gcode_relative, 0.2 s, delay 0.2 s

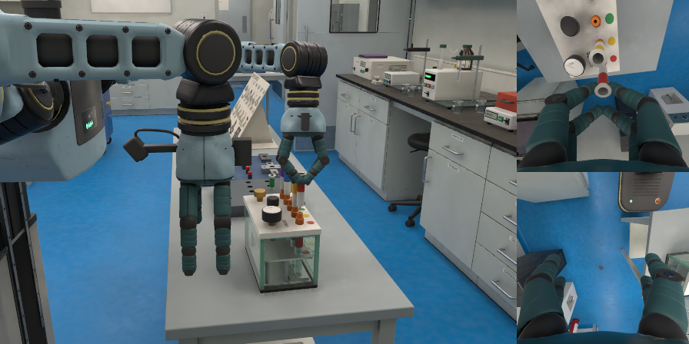R 350 -384 279, 0 0 -100, 0 100 0, 112, tips 19 -66 131, 19 66 131, -19 66 131, -19 -66 131. L 516 -61 238, -1 -21 -98, 100 -6 0, 10, tips 19 13 131, 19 -13 131, -19 -7 128, -19 7 128. Base. Camera 375 -918 540, 6 95 -32, 100 -7 0

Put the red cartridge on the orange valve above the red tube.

T2 G91 G1 X-0.7 Y0.0 Z-3.0 A0.0 B0.0 C0.0 S0.0
